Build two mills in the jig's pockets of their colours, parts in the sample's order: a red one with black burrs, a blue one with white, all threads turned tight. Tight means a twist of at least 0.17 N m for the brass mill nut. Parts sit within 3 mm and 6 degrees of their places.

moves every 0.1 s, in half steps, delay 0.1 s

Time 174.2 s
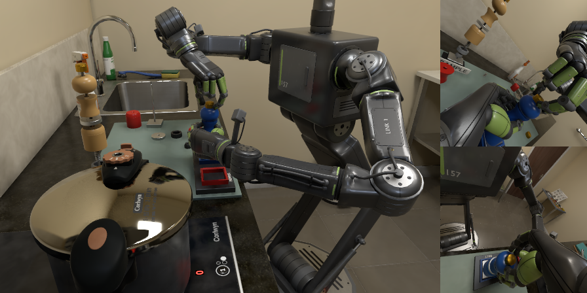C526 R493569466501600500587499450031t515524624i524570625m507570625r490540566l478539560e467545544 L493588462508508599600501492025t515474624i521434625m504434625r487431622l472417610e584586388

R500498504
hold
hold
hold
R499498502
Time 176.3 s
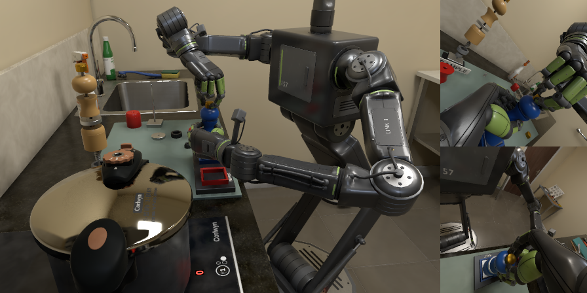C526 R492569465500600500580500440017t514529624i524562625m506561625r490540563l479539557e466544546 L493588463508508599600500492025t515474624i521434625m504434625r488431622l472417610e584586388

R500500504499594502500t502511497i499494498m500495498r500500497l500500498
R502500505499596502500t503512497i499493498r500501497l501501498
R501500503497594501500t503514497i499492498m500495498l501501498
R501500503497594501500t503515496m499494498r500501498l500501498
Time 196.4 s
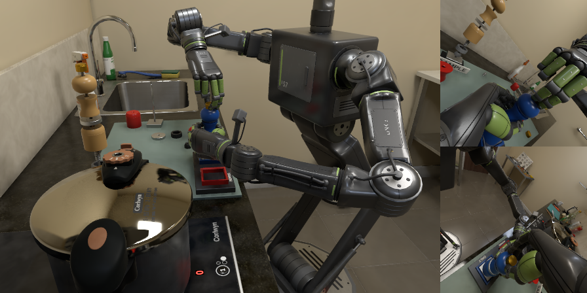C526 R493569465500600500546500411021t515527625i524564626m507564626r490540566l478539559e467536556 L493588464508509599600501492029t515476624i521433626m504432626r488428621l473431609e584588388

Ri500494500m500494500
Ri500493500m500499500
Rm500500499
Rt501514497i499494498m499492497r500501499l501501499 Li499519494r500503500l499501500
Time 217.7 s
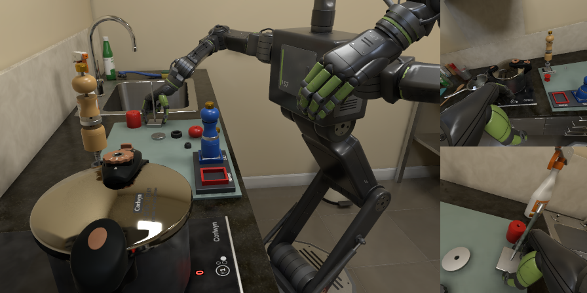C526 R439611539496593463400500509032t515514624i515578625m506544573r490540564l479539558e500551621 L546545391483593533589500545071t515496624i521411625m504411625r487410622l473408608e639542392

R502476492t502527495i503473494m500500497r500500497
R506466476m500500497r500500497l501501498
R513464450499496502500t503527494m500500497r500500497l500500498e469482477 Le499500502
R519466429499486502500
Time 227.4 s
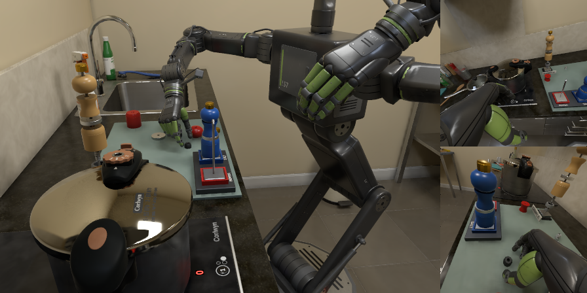C526 R472610492535593486462500407025t515519625i515575626m506543574r490540566l479539560e475549593 L546545390483593533589500545071t515496624i521411625m504411625r487410622l473408608e639542392

R506516501t500502500
R504506502t501503499i501494499
Rt500502500i500499500
hold
hold
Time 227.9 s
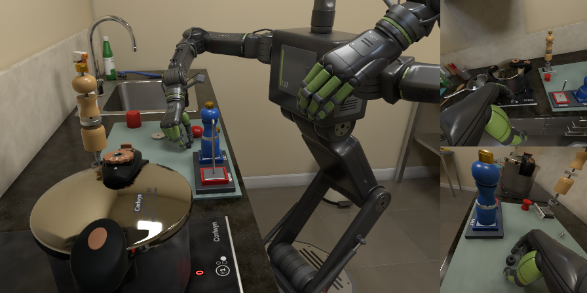C526 R472612491535593486462500407020t515522625i515571626m506543574r490540566l479539560e475550593 L546545390483593533589500545071t515496624i521411625m504411625r487410622l473408608e639542392

Ri500502500
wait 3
Rt500506500i499495500
hold
Rt500506500i500494500
Rt500505500i501493500
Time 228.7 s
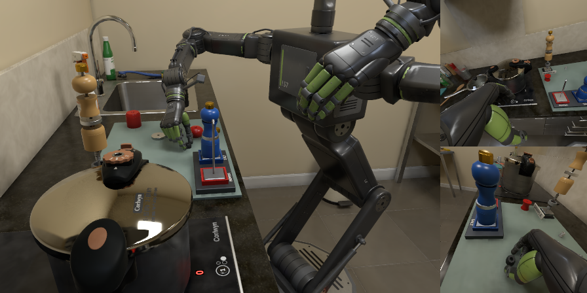C526 R472612491535593486462500407013t515527625i515568626m507543574r490540566l479539560e475550593 L546545390483593533589500545071t515496624i521411625m504411625r487410622l473408608e639542392

Rt500505500i501493500
Rt500505500i501493500
Rt500505498i500493498
Rt501512496i502487495m500500498r500501498l500501498
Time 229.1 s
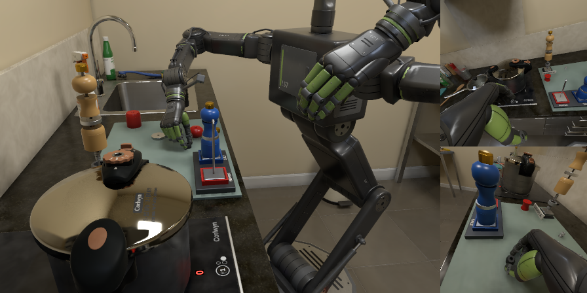C526 R472612491535593486462500407008t515530625i515563627m507543574r490540566l479539560e475550593 L546545390483593533589500545071t515496624i521411625m504411625r487410622l473408608e639542392

Rt502519493i503482492m500500497r500500497l501500497
Rt502520493i503482493m500500497r500500497l501500497
R502496501t501514496i502488497m500500497r500500497l501500498
R502478501m500500497r500500497l500500498
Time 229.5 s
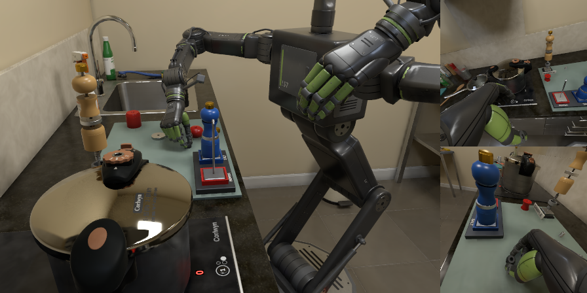C526 R472612491535593486462500407006t515531624i515562625m507544571r490540563l479539556e475550593 L546545390483593533589500545071t515496624i521411625m504411625r487410622l473408608e639542392

R499452502t501513496i502488496m500500497r500500497l500500498
R499424502499498502500m500500497r500500497l500500498e506468510
R501406503500494500500e505462507
R500394500500488500500m500500497r500501497l500501498e503464499 Le496502498
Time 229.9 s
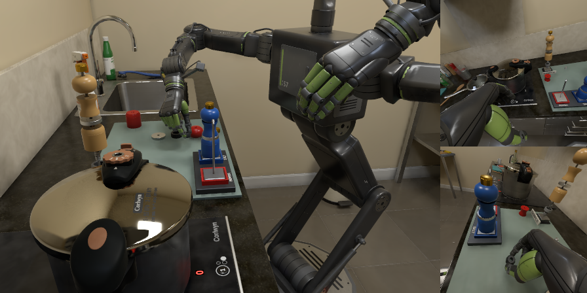C526 R472599491535593486464500407007t515531624i516562625m507544567r490540559l479539554e476546594 L546545390483593533589500545071t515496624i521411625m504411625r487410622l473408608e640542393

R498392499500484500500e500466491
R501394494500482500500t501514496i502487496m500500497l500501498
R506394485500482500500t501515495i502486495m500501498r499501499l500501499
R512406464500484500500t501516495i502485495l500501499
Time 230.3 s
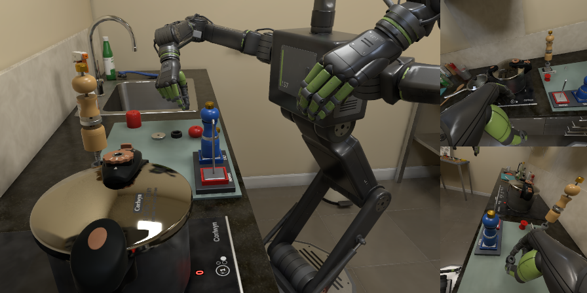C526 R473573490536593491477499403007t515531624i515562625m507544563r490541557l478541552e475536591 L546545390483593533589500545071t515496624i521411625m504411625r487410622l473408608e639543392

R519424442502484501500r499502499
R527454422502484501500e476466415
R533476407500484500500e479472403
R536494401500484500500e482482396
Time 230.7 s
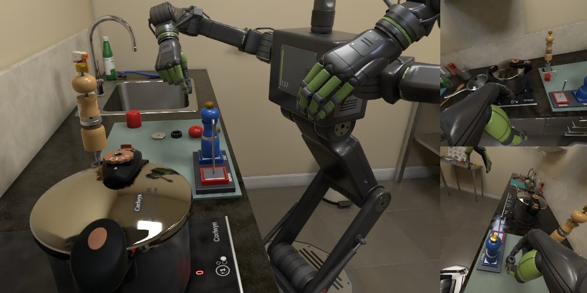C526 R478561473537593496490500401007t515531624i515562625m507545563r490543556l478542551e470529572 L546545390483593533589500545071t515496624i521411625m504411625r487410622l473408608e639542392

R536506401500484500500e488494394
R536508401497484501500t501519494i503483494e495500393
R537508404497484501500e503500395
R532508417499490502500
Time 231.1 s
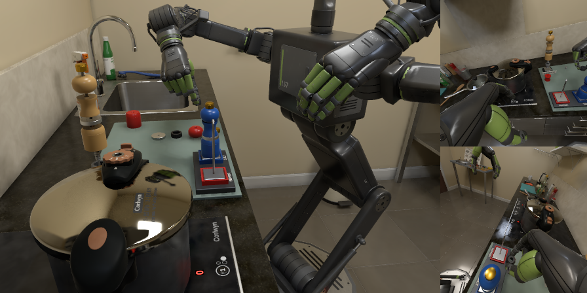C526 R486563450537593501502500400007t515531624i516562625m507545563r490543556l478541551e469528548 L546545390483593533589500545071t515496624i521411625m504411625r487410622l473408608e639542392

R525506430499494502500
R519504451
R513502471
R506498488
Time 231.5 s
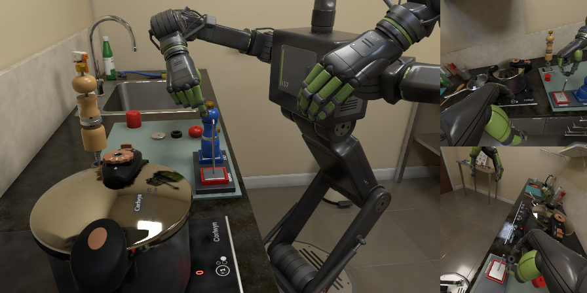C526 R490565438536593502505500400007t515531624i516562625m507545563r490543556l478541551e471529535 L546545390483593533589500545071t515496624i521411625m504411625r487410622l473408608e639542392

hold
hold
hold
hold
hold
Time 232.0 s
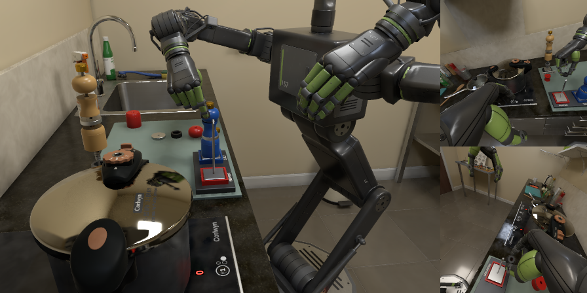C526 R490564437536593502505500400007t515531624i516562625m507545563r490543556l478541551e471529535 L546545390483593533589500545071t515496624i521411625m504411625r487410622l473408608e639542392

hold
R512498504
R521500504498500499500
R521500502
R517500502
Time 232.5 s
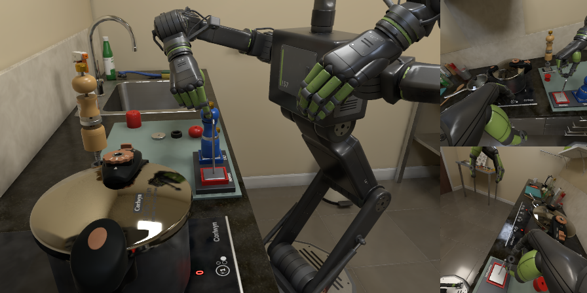C526 R492565437537593501505499400007t515531624i516562625m507545563r490543556l478541551e471529535 L546545390483593533589500545071t515496624i521411625m504411625r487410622l473408608e639542392

R510500503
R504502505
R500506504
R501510503
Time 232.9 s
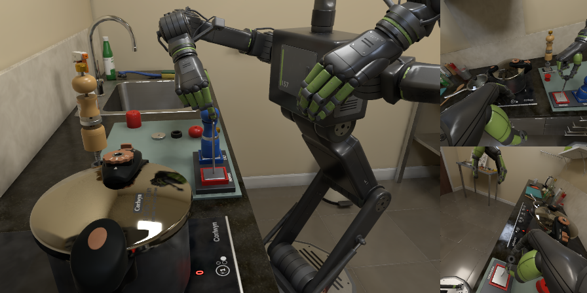C526 R495565437537593501505499400007t515531624i516562625m507545563r490543556l478541551e471529535 L546545390483593533589500545071t515496624i521411625m504411625r487410622l473408608e639542392

R501512503e501500498
R501514503
R501526503
R501544503
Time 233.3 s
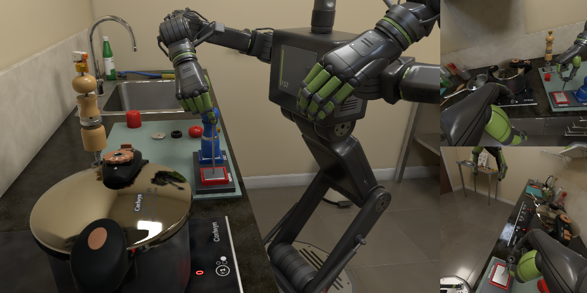C526 R495568437537593501505499400007t515531624i516562625m507545563r490543556l478541551e471529535 L546545390483593533589500545071t515496624i521411625m504411625r487410622l473408608e639542392

R501564503
R502578505e493536496
R503582504e494538499
R503584504e496540491
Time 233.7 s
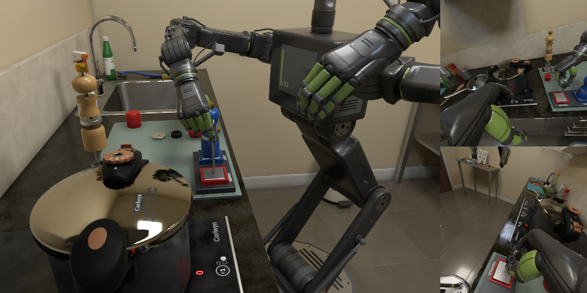C526 R495584437537593501505499400007t515532624i516562625m507545563r490543556l478541551e469538535 L546545390483593533589500545071t515496624i521411625m504411625r487410622l473408608e639542392

R503576504e497540494
R503566504t503519493e498536495
R503548504e500528491
R503530504e500518496
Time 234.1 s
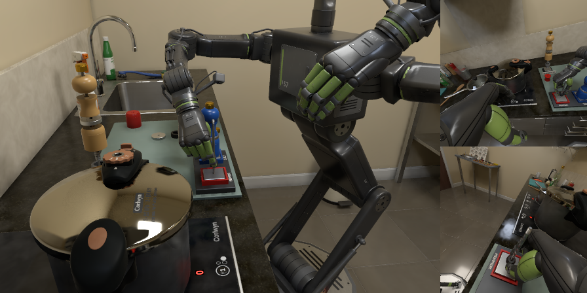C526 R495601437537593501505500400006t515532624i516562625m507545563r490543556l478541551e469546534 L546545390483593533589500545071t515496624i521411625m504411625r487410622l473408608e639542392

R503512504e501506494
hold
hold
hold
